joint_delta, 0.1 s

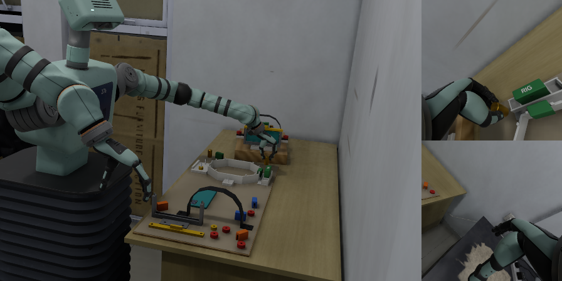R joints 25 140 -33 130 114 -25 35, 392 -400 306, 0 0 -100, 100 0 0, 81, tips 13 -10 103, 18 89 104, 3 90 105. L joints 42 70 -38 61 80 -51 35, 575 565 85, -1 -1 -100, -94 -33 1, 13, tips 13 -24 104, 18 -51 106, 3 -48 105. Torso joints 238. Base. Camera 752 -1147 685, -23 92 -30, 96 26 6

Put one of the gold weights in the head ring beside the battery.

R501500499500500500499500 L516474503477519508427488t501487497i499509497m500505498 B500500500
